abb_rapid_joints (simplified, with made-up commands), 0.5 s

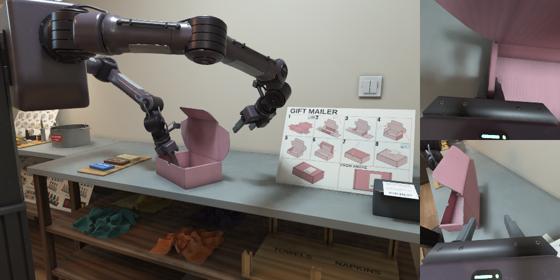R joints 86 44 -102 57 -48 54 34, 629 -208 204, 8 80 -60, 100 -8 2, 64. L joints 80 28 -116 94 -46 -33 -33, 522 95 23, 42 -2 -91, -5 -100 0, 9. Torso joints 846. Base. Camera -149 -1012 378, 60 78 -19, 79 -61 -2
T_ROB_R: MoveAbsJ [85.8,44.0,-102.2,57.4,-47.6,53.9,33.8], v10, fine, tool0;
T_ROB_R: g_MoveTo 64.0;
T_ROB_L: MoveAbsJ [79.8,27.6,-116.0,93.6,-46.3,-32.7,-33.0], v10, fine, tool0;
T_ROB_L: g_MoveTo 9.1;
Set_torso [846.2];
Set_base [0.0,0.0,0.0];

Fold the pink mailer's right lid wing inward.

T_ROB_R: MoveAbsJ [79.0,35.4,-106.3,50.5,-42.8,47.4,34.1], v300, fine, tool0;
T_ROB_L: MoveAbsJ [78.8,27.7,-117.6,93.8,-42.4,-36.1,-33.9], v20, fine, tool0;
T_ROB_L: g_MoveTo 5.2;
Set_base [0.0,0.1,0.0];
